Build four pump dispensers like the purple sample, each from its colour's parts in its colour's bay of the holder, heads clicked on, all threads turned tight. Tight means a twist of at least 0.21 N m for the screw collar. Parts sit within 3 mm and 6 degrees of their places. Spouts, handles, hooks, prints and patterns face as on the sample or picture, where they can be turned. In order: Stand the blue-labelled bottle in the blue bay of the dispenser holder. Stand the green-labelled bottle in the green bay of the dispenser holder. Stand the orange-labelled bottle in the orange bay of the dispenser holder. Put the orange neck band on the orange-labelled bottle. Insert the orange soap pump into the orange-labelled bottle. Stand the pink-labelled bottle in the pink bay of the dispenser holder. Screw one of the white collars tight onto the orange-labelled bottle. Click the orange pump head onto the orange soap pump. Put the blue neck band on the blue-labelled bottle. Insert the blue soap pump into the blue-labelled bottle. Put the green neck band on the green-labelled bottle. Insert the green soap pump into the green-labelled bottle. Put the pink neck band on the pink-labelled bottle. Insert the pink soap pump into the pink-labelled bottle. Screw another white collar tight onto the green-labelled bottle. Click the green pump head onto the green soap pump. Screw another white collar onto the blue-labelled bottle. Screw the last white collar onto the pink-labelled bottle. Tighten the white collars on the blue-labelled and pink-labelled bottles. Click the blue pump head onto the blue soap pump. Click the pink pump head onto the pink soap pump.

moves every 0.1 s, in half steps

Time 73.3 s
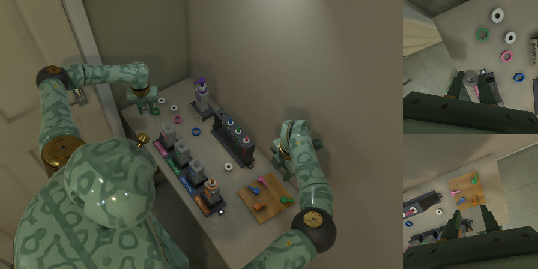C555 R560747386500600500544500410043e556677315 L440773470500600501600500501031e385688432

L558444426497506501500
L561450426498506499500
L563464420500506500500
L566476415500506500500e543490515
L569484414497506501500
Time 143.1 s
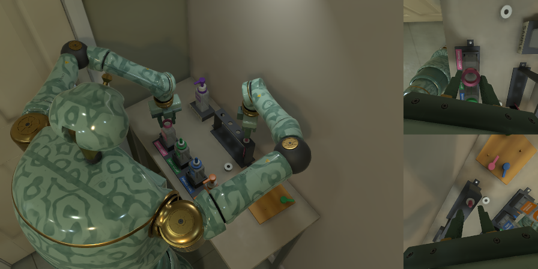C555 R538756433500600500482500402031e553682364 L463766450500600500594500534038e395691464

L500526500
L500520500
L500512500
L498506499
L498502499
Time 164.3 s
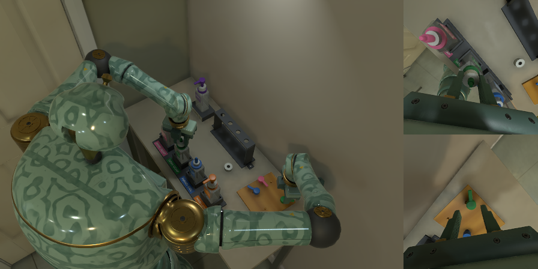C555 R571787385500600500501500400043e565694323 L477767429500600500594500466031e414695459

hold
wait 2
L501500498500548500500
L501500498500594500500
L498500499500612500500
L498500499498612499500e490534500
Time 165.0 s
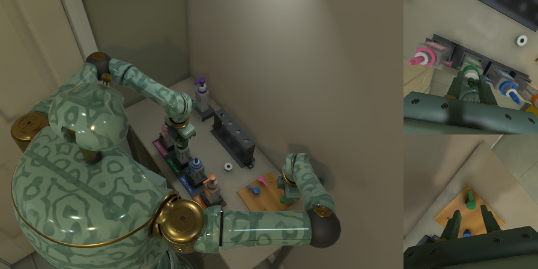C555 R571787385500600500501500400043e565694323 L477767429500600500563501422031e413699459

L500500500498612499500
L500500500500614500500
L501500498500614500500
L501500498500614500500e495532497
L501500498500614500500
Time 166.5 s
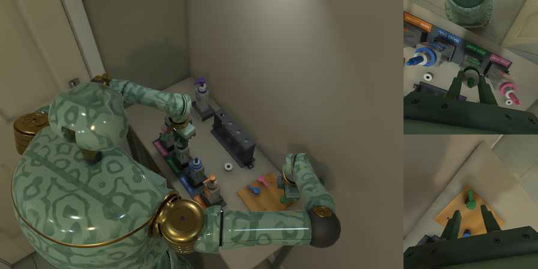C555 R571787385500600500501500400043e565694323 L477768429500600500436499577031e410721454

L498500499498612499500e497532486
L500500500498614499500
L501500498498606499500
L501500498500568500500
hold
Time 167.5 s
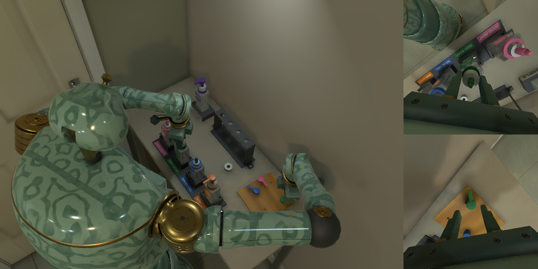C555 R571787385500600500501500400043e565694323 L477768429499600500523500597043e410727451

L500500500500492500500
L498498499499456497500
L498498499501416498500e498484510
L498498499500396500500
L500500500500392500500
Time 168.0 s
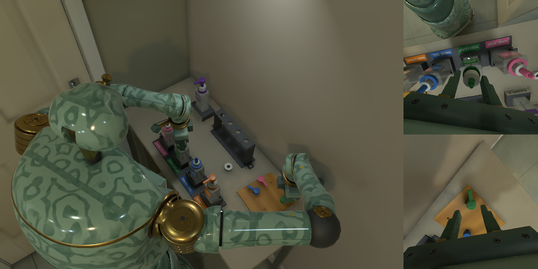C555 R571787385500600500501500400043e565695323 L477768429500600500482500598043e410724453

L500500500498388499500e499476512
L498498499498390499500
L498498499500392500500
L500500500499392502500e503476507
L500500500500392500500
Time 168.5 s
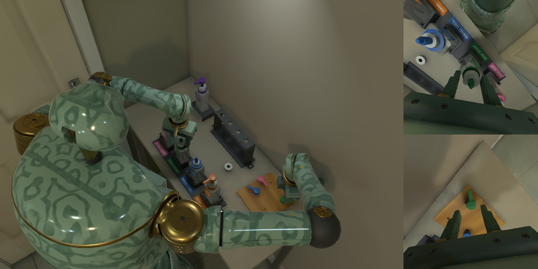C555 R571787385500600500501500400043e565694323 L477768429500600500404500528043e410717456

L498498499500390500500
R498500499 L498498499500390500500
L500498500500392500500e503478507
L500498500500390500500
L498500499500392500500
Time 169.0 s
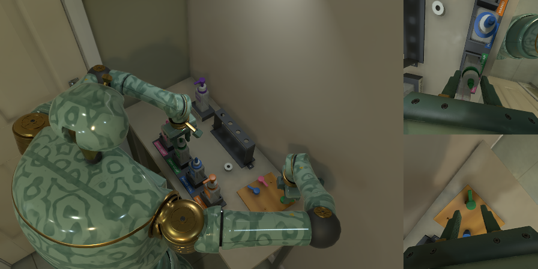C555 R571787385500600500501500400043e565695323 L477768429500600500426500433043e411710458

L498498499498392499500
L498498499498390499500
L500500500500392500500e503480502
L500500500500392500500
L498498499500390500500
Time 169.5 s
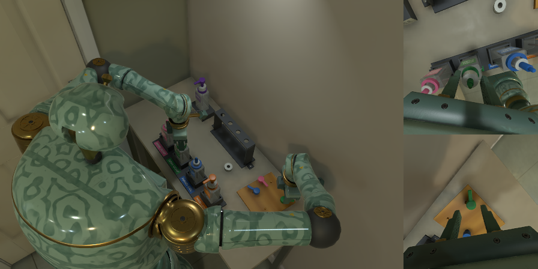C555 R571787385500600500501500400043e565695323 L477768430500600500517500401043e412704459

L498498499500392500500
L498500499500390500500
L500500500498390499500e502478501
L500498500498390499500
L498498499500390500500
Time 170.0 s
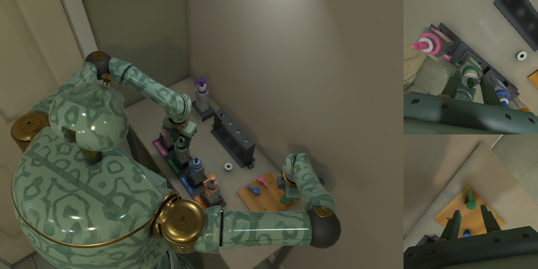C555 R571787385500600500501500400043e565694323 L477768429500600500592500461043e413696459

L498498499500390500500
L500498500500400500500e507480497
L500500500500436500500
L498500499500476500500
hold
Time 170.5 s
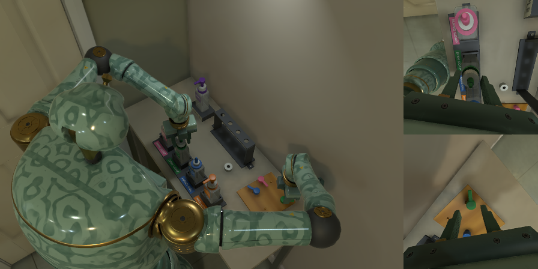C555 R571787385500600500501500400043e565694323 L477768429500600500596500529043e415691458

L498498499500502500476
hold
hold
hold
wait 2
L500500500500546500500
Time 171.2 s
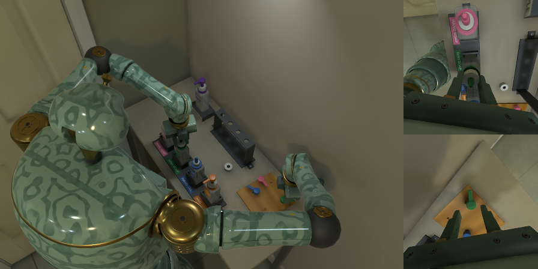C555 R571787385500600500501500400043e565694323 L477768429500600500596500529031e415691458

L500500500500592500500
L500500500500610500500
L501500498500614500500
L501500498500614500500
L500500500500614500500
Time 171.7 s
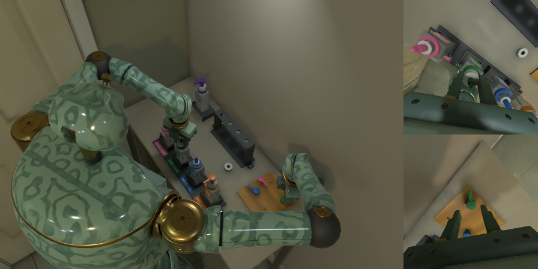C555 R571787385500600500501500400043e565694323 L477768429499600500579501439031e413698459

L500500500498612499500e490536500
L500500500498614499500
L501500498501612498500
L499500497501614498500
L499500497500614500500
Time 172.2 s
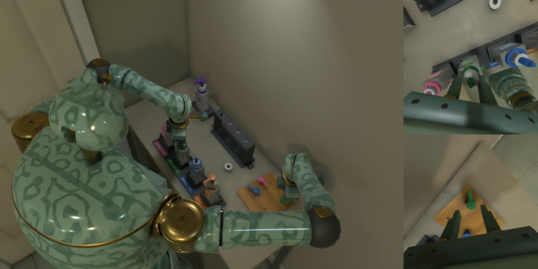C555 R571787385500600500501500400043e565695323 L477768429500600501487501401031e412705458

L500500500500614500500
L501500498498612499500e495534494
L501500498498612499500
L499500497500612500500
L499500497500614500500
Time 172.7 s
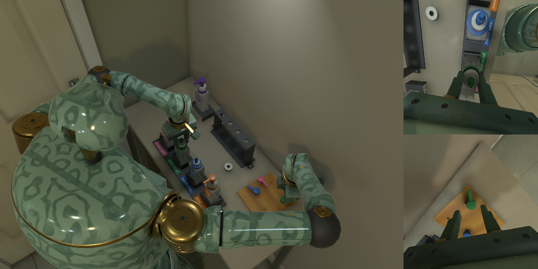C555 R571787385500600500501500400043e565694323 L477768430500600500412500452031e411713457

L499500497500612500500
L500500500498612499500e495534489
L500500500498614499500
L499500497498612499500
L499500497500614500500
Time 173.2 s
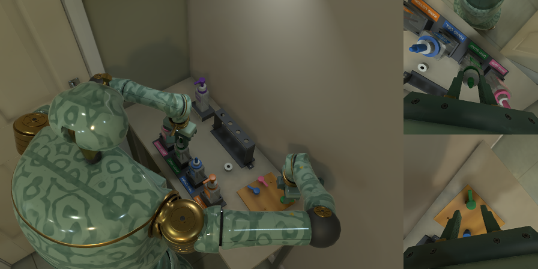C555 R571787385500600500501500400043e565694323 L477768430500600500420500560031e410720455

L501500498500606500500e498530489
L500500500498568499500
L498500499498524499500
hold
hold
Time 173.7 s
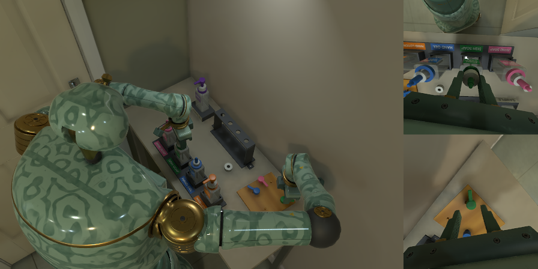C555 R571787385500600500501500400043e565694323 L477768430500600500459500591031e410724453

hold
hold
L501500498500500500512
hold
hold
hold
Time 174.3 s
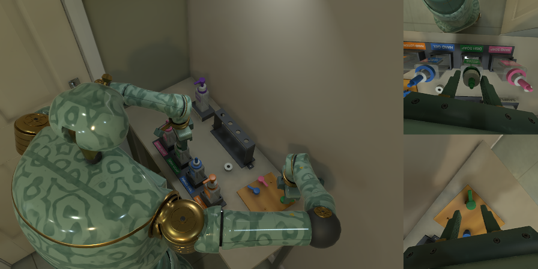C555 R571787385500600500501500400043e565694323 L477769429499600500459500591043e410724453

L498498499498476499500
L498498499500432500500
L499500502500402500500
L499500502500390500500e500478510
L498498499500390500500
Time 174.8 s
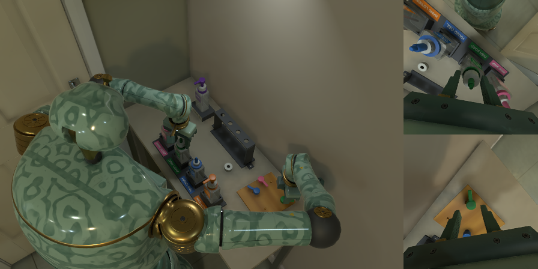C555 R571787385500600500501500400043e565695323 L477769429500600500409500541043e410719455

L498498499500392500500
L500498500500392500500
L500500500500392500500e504478505
L500500500500390500500
L498498499500390500500
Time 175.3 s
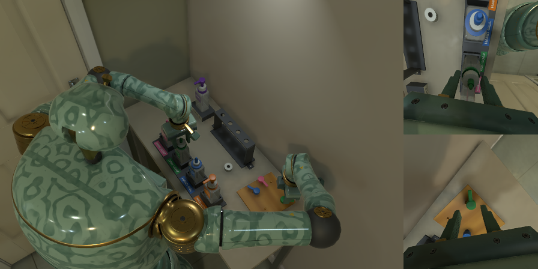C555 R571787385500600500501500400043e565695323 L477769429500600500416500445043e411713457

L498498499500390500500
L500498500500390500500e502478504
L500500500500390500500
L498500499500390500500
L498498499500392500500
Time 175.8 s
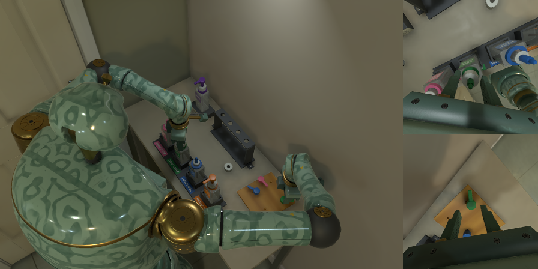C555 R571787385500600500501500400043e565694323 L477769429500600500503500400043e412705458

L499498497498390499500
L500498500498392499500e503480502
L500498500500392500500
L498500499500392500500
L498500499500390500500
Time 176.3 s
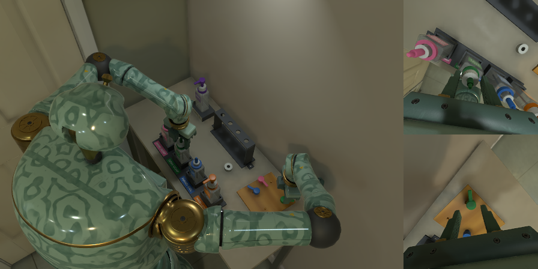C555 R571787385500600500501500400043e565695323 L477769429500600500586500449043e413698459

L498498499500390500500
L500498500500390500500e503478499
L500500500500416500500
L500500500500458500500
hold
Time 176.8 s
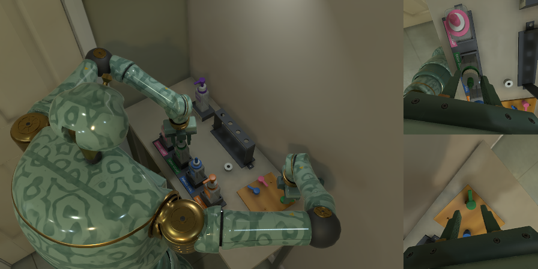C555 R571787385500600500501500400043e565694323 L477769429500600500599500516043e415693458

hold
L498498499500500500476
hold
hold
hold
L498500499500524500500
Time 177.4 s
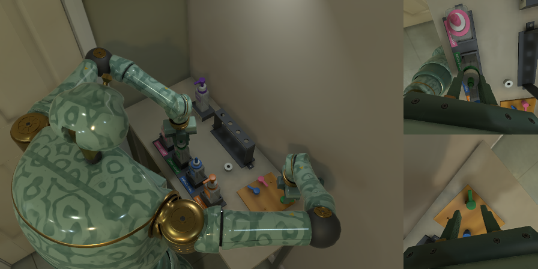C555 R571787385500600500501500400043e565694323 L477768429500600500599500516031e415693458

L498500499500564500500
L500500500500594500500
L500500500500606500500
L500500500500606500500
L500500500500604500500
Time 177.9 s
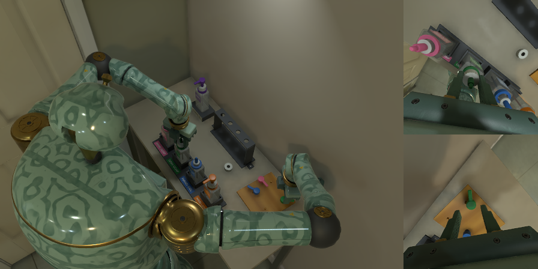C555 R571787385500600500501500400043e565694323 L477769429500600500581500441031e413698459

L500500500500606500500
L500500500500606500500e494532498
L501500498500604500500
L501500498498604499500
L501500498498606499500
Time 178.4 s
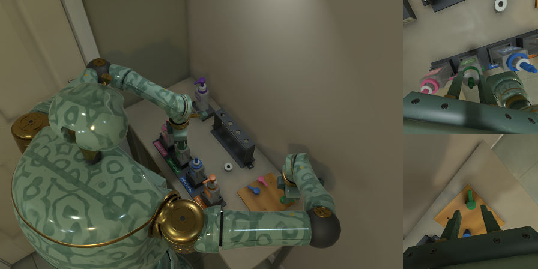C555 R571787385500600500501500400043e565694323 L477769429499600500497500400031e412705458

L500500500498606499500
L499500497501606498500
L499500497501606498500e495532494
L501500498500604500500
L500500500498604499500
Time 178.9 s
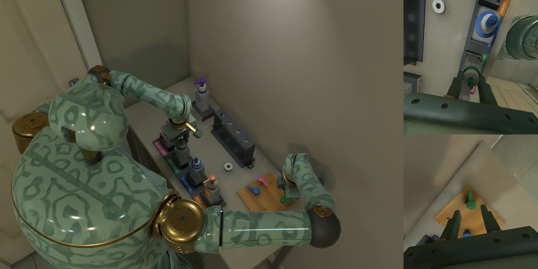C555 R571787385500600500501500400043e565694323 L477769429500600501421500439031e411712457

L500500500498606499500
L501500498500606500500
L501500498500606500500
L499500497499604497500e494532491
L498500499499606497500
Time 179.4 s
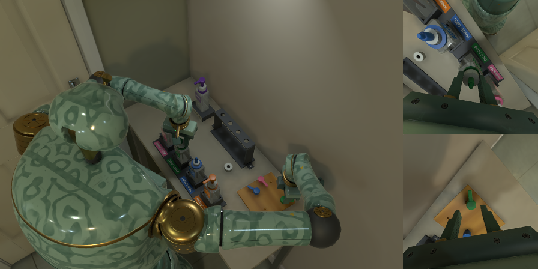C555 R571787385500600500501500400043e565694323 L477769429499600500408499539031e410718455

L498500499498606499500
L501500498500582500500
L501500498500544500500
hold
hold
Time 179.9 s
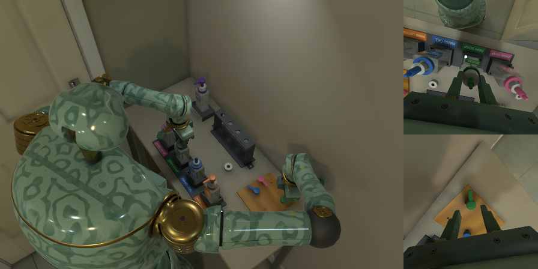C555 R571787385500600500501500400043e565694323 L477769430499600500443499582031e410722454

hold
R501522498 L499500497498502499517
R499544497
R499548497
R500536500
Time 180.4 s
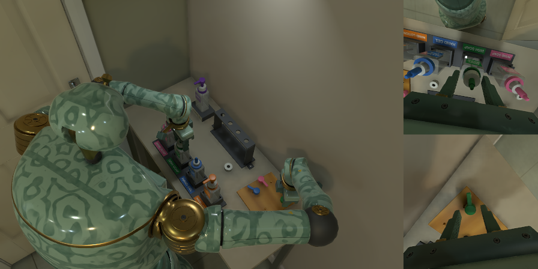C555 R571795385500600500501500400043e565698325 L477769429500600500444500583048e410722454

R500518500
R500504500500500500500
hold
R498498499500500500469
hold
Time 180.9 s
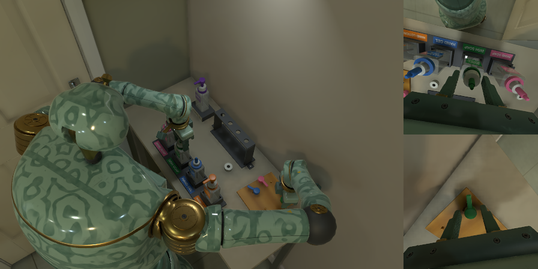C555 R571797385500600500501500400026e565699326 L477769429500600500444500583048e410722454

hold
R500500500
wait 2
R496476502500508500500 L499476502500492500500
R487452505500520500500 L498450506500478500500
R461436517500542500500 L493432524500448500500e497438522
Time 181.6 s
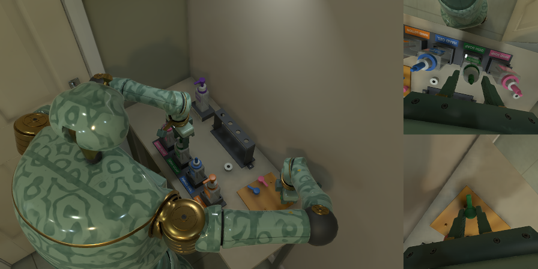C555 R571794385500600500497500400023e565697325 L477766430500600500441500581048e410718456

R433436529500562500500 L490432546500418500503e485432526
R417444540499568502500 L485454575500406500500e471446524
R409452544501568503500 L480482598500406500500
R406456544501568503500 L478500609500406500500
R404456543502568501500 L479510607500404500500
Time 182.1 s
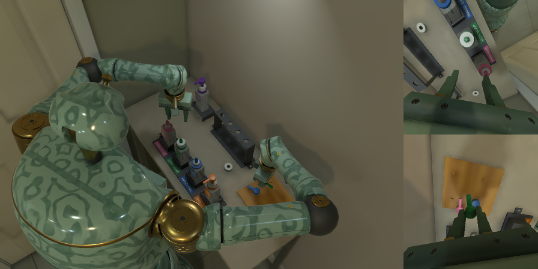C555 R551779394500600500444500417023e565693331 L474754448500600500402500517051e402705461

R404456543500568500500 L480532598500404500500
R404456543499570502500e487490569 L482556592500404500500
R406458544501568503500 L483570583500408500500
R406456544502568501500 L485576582502408501500
R405456542501568503500 L485578577502408501500
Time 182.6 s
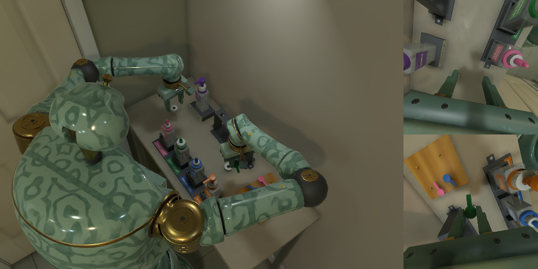C555 R524766407501600500404501472023e561691348 L468769475500600499430499429051e398709461

R405458542501568503500 L486580576503408499500
R407458543499568502500 L488576574501412498500
R406458544500568500500 L487572569501418498500
R402464544502570501500 L490556554501436498500
R402472544502568501500 L493536534503458499500
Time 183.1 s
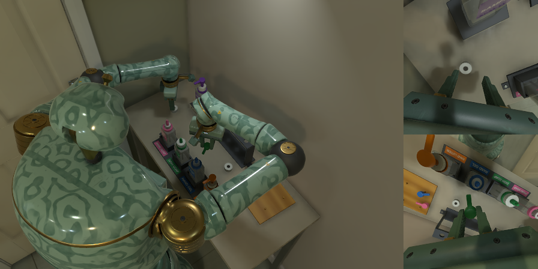C555 R498756419501600500406501534023e550691369 L464788494500600499499499400051e404717458

R404476543501566503500 L498518513502478501500
R411480541501562503500 L501508503
R432488531500546500500
R454494521500532500500
R476496510502516501500
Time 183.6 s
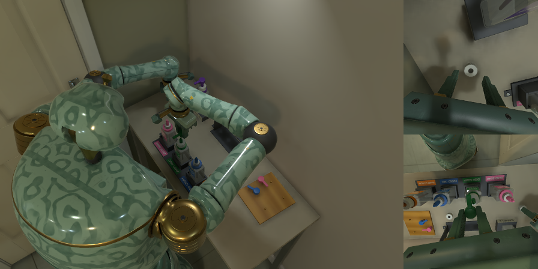C555 R479751428500600499431501572023e535693384 L464790496500600500508500400051e406718457

hold
hold
R501500498500500500500
R498502499
R500512500
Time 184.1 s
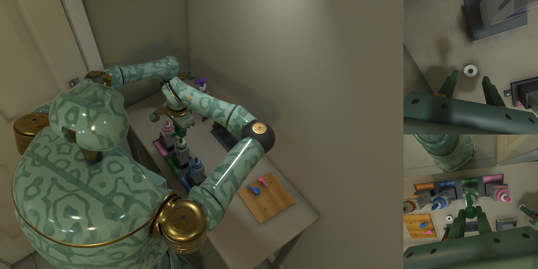C555 R477751429500600500434500575023e535693385 L464790496500600500508500400051e406718457

R501522503
R501526503
R500524500
R498518499
R498514499
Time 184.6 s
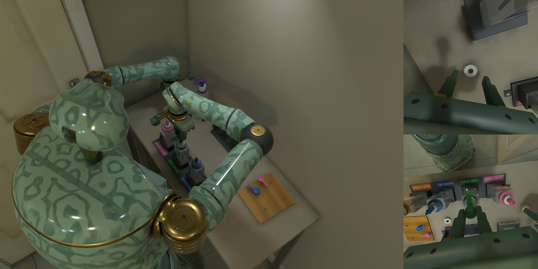C555 R477757429500600500434500575023e535697385 L464790496500600500508500400051e406718457

R501514498
R501518498
R500522500
R500524500
R500526500
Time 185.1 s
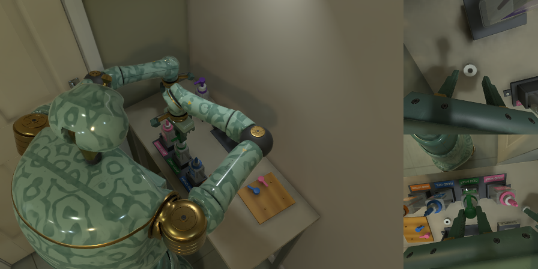C555 R477759429500600500434500575023e534698385 L464790496500600500508500400051e406718457

R500526500
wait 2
R500524500
hold
R500522500
R500514500
R500506500
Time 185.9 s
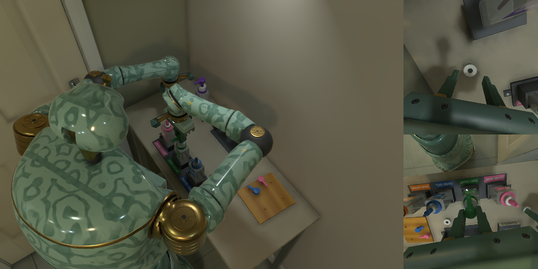C555 R477759429500600500434500575023e534698385 L464790496500600500508500400051e406718457

R500500500
R500494500
hold
hold
R498498499
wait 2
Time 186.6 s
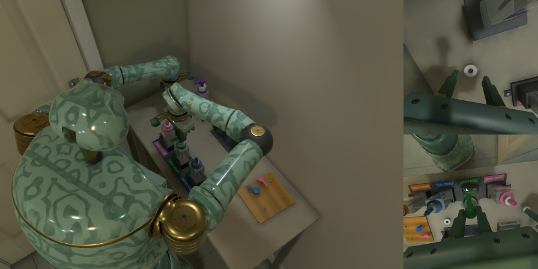C555 R477758429500600500434500575023e534697385 L464790496500600500508500400051e406718457

hold
R501502498
R501504498500502500518
hold
hold
R498500499
